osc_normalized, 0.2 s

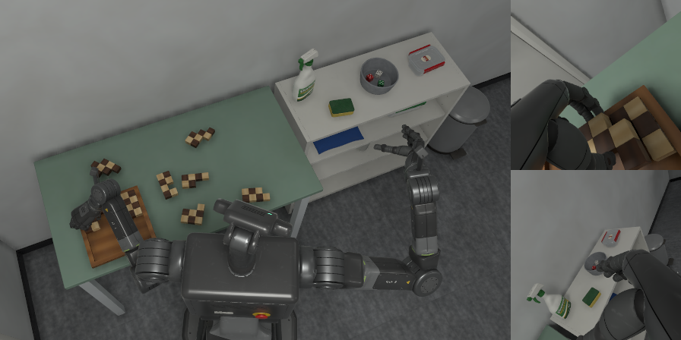R 400 -422 471, 67 60 -44, 63 -77 -9, 96, tips 15 -12 123, 21 106 124, 4 106 125, -13 107 122, -28 104 102. L 248 554 50, -1 1 -100, 44 -90 -2, 46, tips 15 -14 125, 24 -75 125, 6 -76 125, -11 -43 56, -22 -42 51. Base. Camera -327 -10 1661, 45 -1 -89, 4 -100 3

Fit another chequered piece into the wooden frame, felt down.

[0.000, 0.000, 0.000, 0.000, 0.000, 0.000, -1.00, 0.000, 0.000, 0.000, 0.000, 0.000, 0.000, 0.000, 0.000, 0.000, 0.000, 0.000, 0.000, 0.000, 0.000, 0.000, -0.001, -0.005, -0.033, 0.000, 0.000, 0.000, 0.34, 0.000, 0.000, 0.000, 0.000, 0.000, 0.000, 0.000, 0.000, 0.000, 0.000, 0.000, 0.000, 0.000, 0.000, 0.000, 0.000, 0.000, 0.000]
